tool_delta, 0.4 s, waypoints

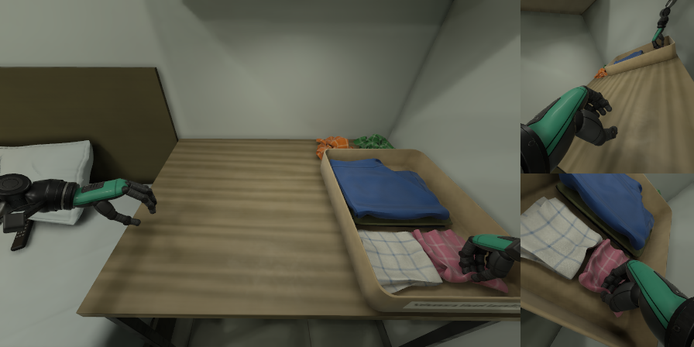R 483 470 199, 1 97 -24, 1 24 97, 2, tips 15 42 122, 21 58 124, 4 59 125, -13 59 122, -27 61 109. L -291 405 316, 48 87 1, -74 42 -52, 31, tips 15 -24 124, 21 -70 125, 4 -70 125, -13 -70 122, -28 -72 109. Base. Head 0 32. Camera 1285, 0 65 76, 100 0 0

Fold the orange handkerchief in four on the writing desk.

R500494498500500500522t500486501i500508501m500507500r500508500l500507500 L500500500500500500501t500500500i500501500m500500500r500501500l500501500 B500500500 E500500
